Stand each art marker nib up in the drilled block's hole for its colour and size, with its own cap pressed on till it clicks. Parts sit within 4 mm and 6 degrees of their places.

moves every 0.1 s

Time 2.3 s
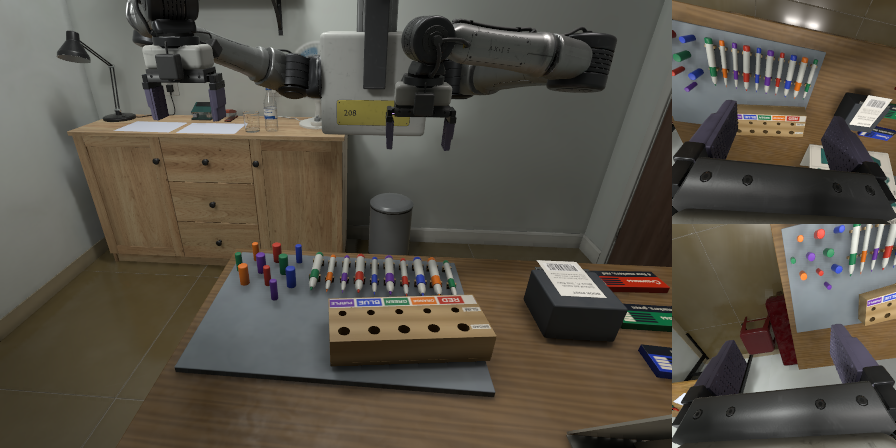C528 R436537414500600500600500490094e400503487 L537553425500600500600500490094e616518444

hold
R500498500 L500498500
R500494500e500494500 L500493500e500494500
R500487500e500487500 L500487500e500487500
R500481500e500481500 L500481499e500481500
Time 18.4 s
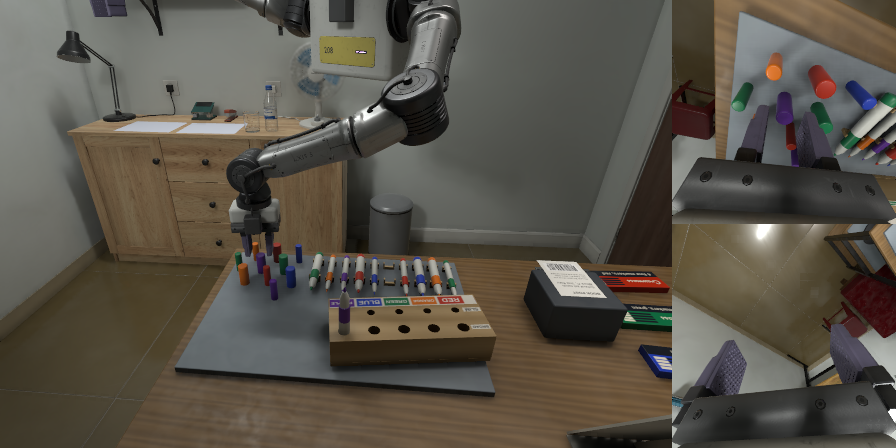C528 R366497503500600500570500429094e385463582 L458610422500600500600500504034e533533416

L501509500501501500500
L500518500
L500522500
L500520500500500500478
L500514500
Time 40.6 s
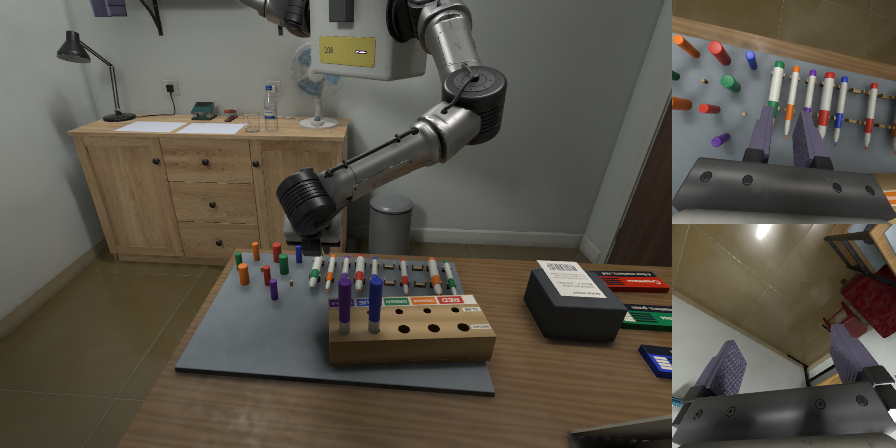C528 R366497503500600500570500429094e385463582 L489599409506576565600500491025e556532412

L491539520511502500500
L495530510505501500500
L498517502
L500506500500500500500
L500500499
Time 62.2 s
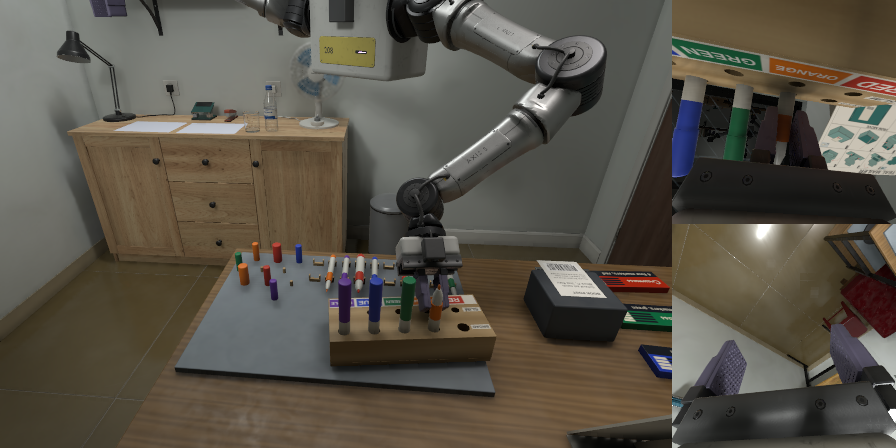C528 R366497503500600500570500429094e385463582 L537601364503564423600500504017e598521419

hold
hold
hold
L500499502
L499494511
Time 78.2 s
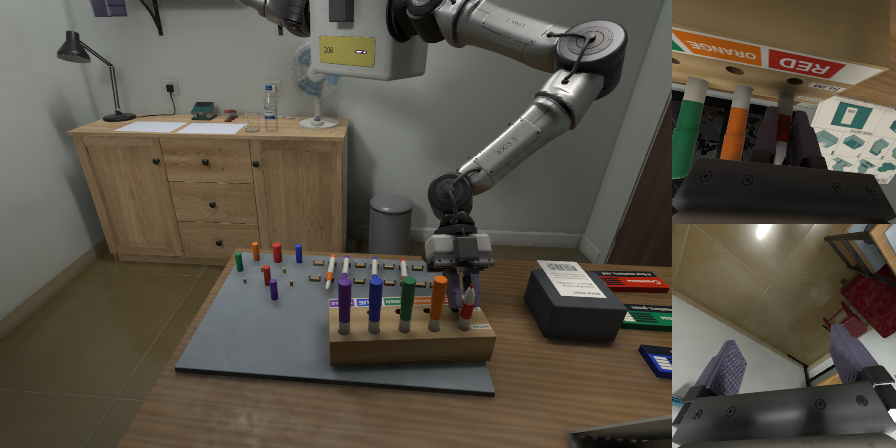C528 R366497503500600500570500429094e385463582 L550601365503571430600500504017e606516422

L500500500
hold
hold
hold
L500500500500500500510
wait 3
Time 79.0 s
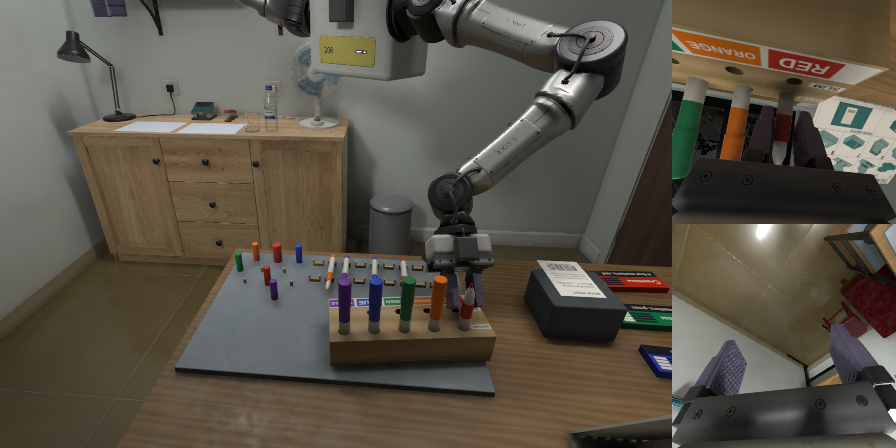C528 R366497503500600500570500429094e385463582 L550601365503571430600500504027e606516422

hold
hold
L499496507
L498490519
L491487532503500501500
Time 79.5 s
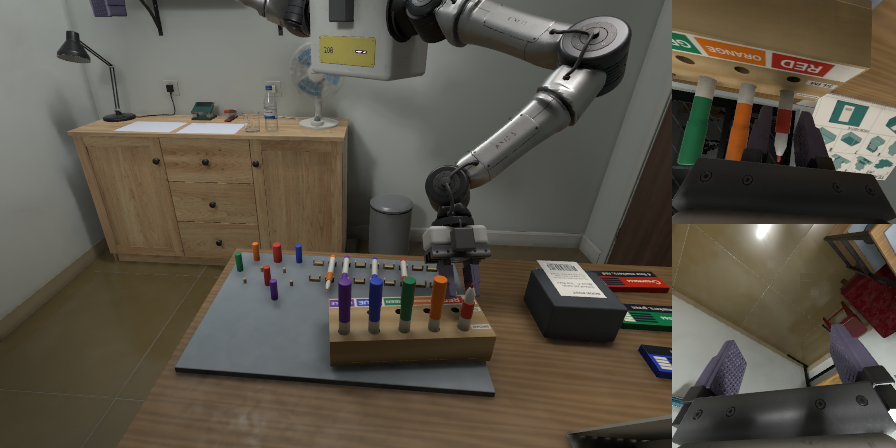C528 R366497503500600500570500429094e385463582 L549598370503571430600500504027e608514423

L479488541507500501500
L466492543511500500500
L458497541513500500500
L454501538514500501500
L453503536513500501500
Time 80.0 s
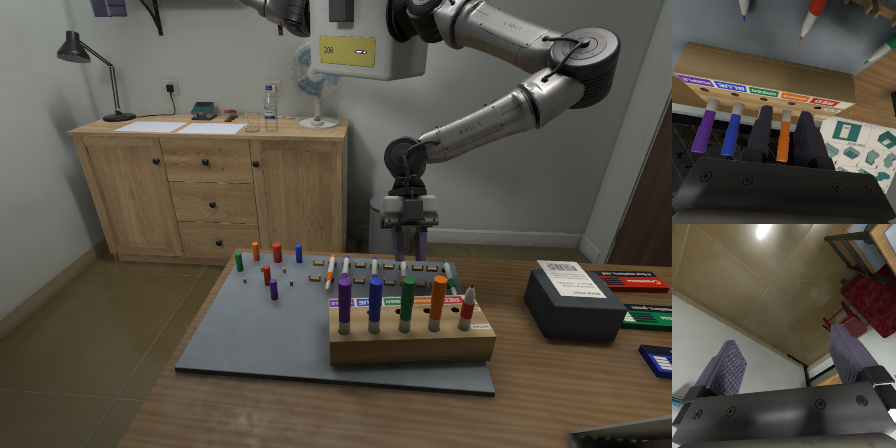C528 R366497503500600500570500429094e385463582 L529595392502585447600500504027e603518421

L452504534513500501507e467522489
L451505533513500501500
L450506531513500500500
L450508531514500500500
L450508531514500501500
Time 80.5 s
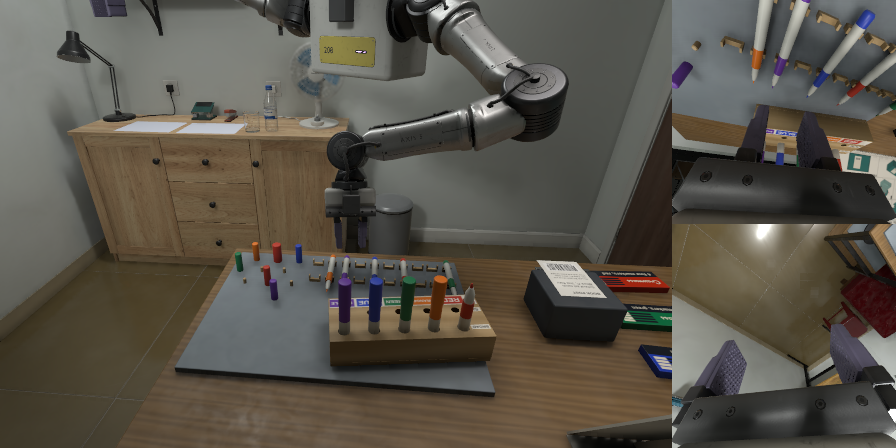C528 R366497503500600500570500429094e385463582 L503599410501595469600500504034e583531417

L450508530513500501500e456521498
L450509529513500501500e454519500
L450509529513500501500e454519503
L450510529513500501500e454520506
L451512528513500501500e454519509
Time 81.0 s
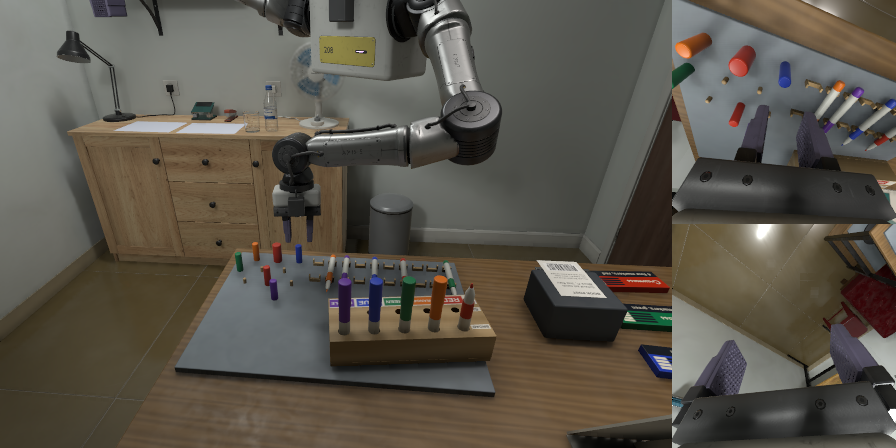C528 R366497503500600500570500429094e385463582 L476604426500600493600500504034e559543418

L458514524510500501500e460516511
L469516517505500501500
L483513509
L494507504
L500501500500500500500
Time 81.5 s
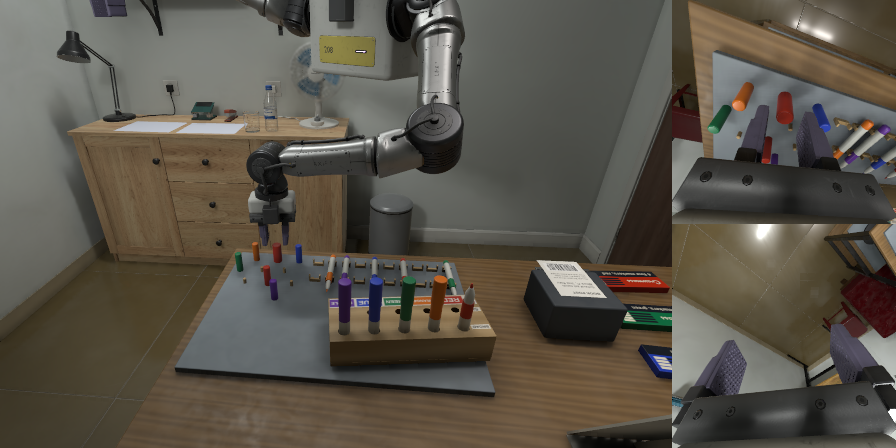C528 R366497503500600500570500429094e385463582 L465609433500600500600500504034e545549422

hold
L500500500
L500505500
L500514500500501500500
L500521500
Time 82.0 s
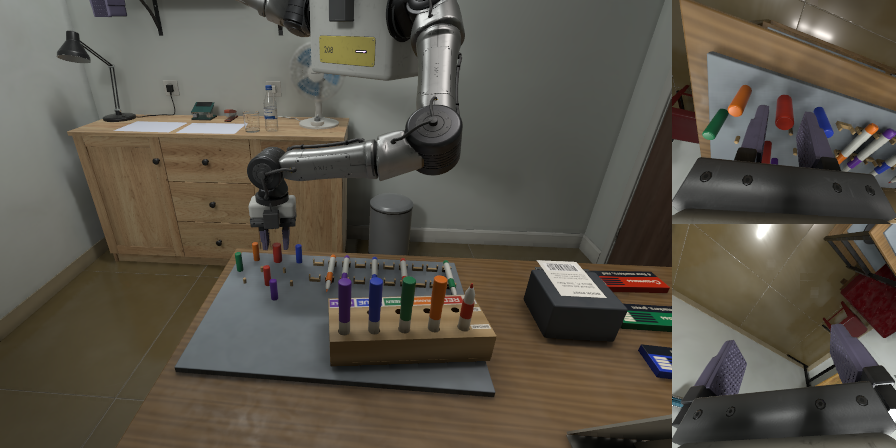C528 R366497503500600500570500429094e385463582 L465613432500600500600500504034e545550423

L500522501
L500517500500500500478
L501510500
L500504500
hold
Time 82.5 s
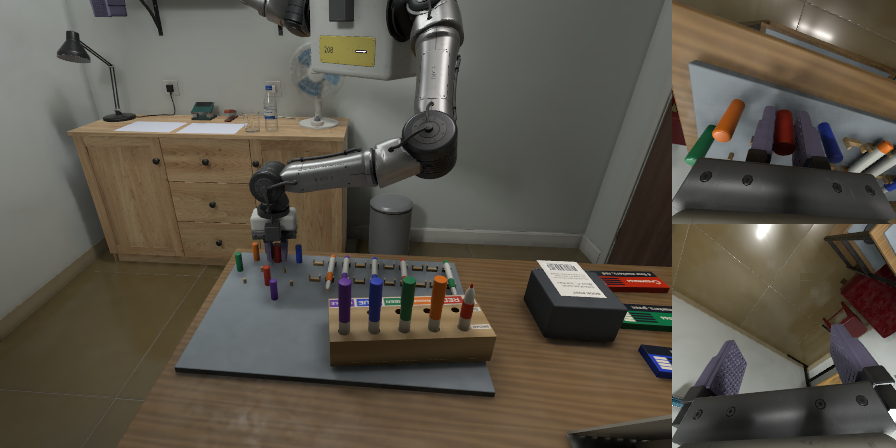C528 R366497503500600500570500429094e385463582 L465620433500600500600500503020e544552426

hold
hold
L501492499
L502478498
L510468491500500500490
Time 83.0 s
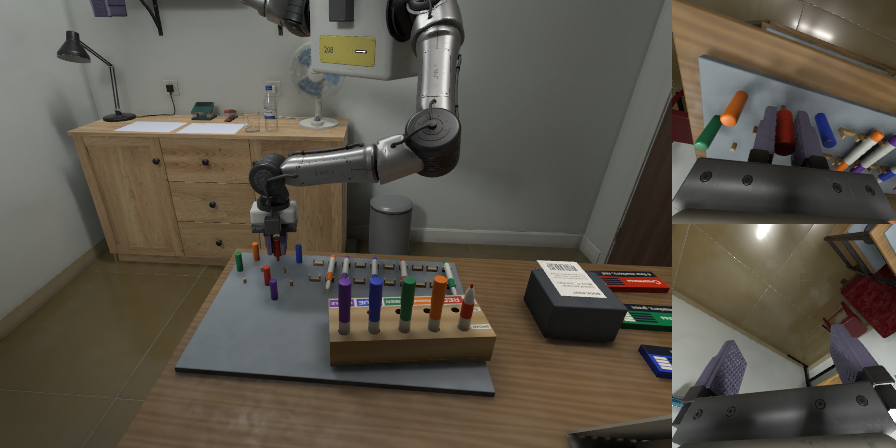C528 R366497503500600500570500429094e385463582 L466614432500600500600500503019e545551424

L522464481e525479482
L533466474e534475481
L538471469
L540477468
L541480468
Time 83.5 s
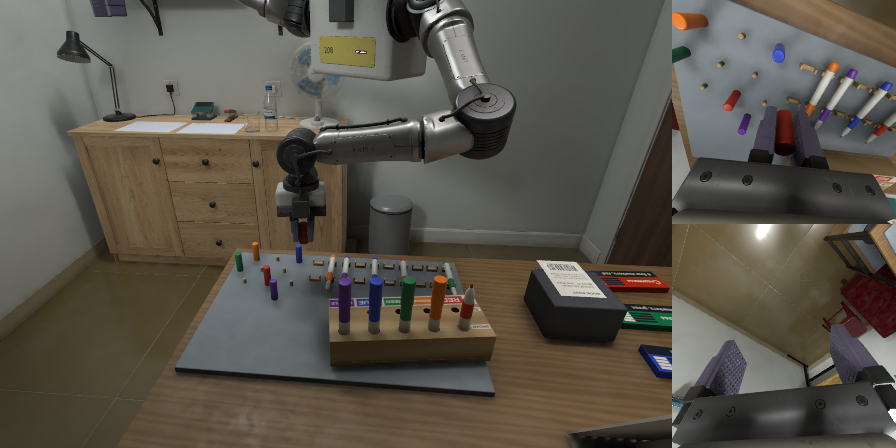C528 R366497503500600500570500429094e385463582 L484598417500600500600500503019e563539416

L542482467
L543484466
L543485466
L543486466e535474500
L543488465
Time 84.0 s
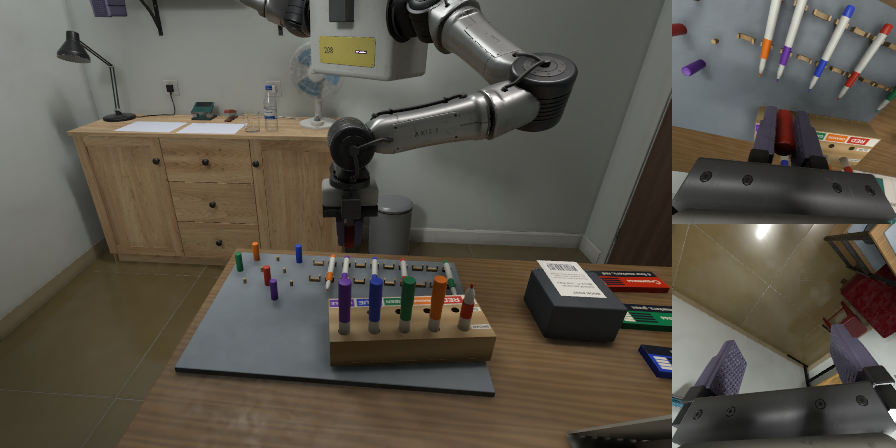C528 R366497503500600500570500429094e385463582 L507589398500600500600500503019e583527415

L543488465
L543488465
L543489465
L543490465
L544491465
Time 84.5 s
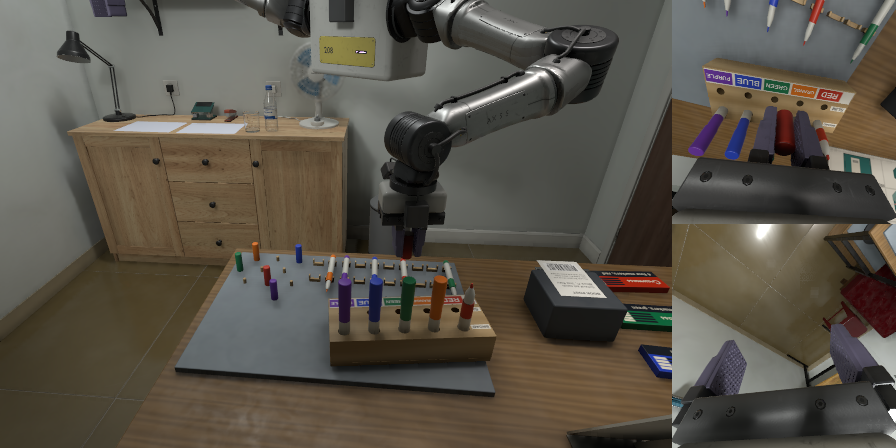C528 R366497503500600500570500429094e385463582 L530584379500600500600500503019e598516417

L544492465
L543494465
L538498470
L528504478
L516507487
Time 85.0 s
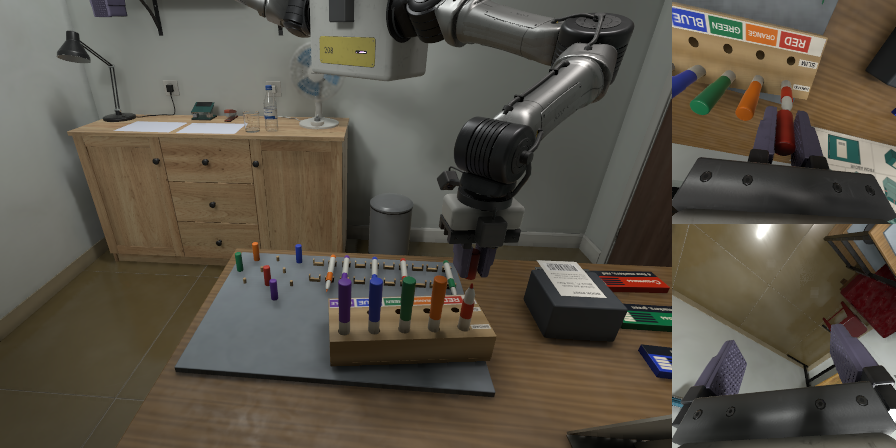C528 R366497503500600500570500429094e385463582 L549583364500600500600500503019e603512420

hold
hold
L500500500
hold
L500502500500499500500
L500505500
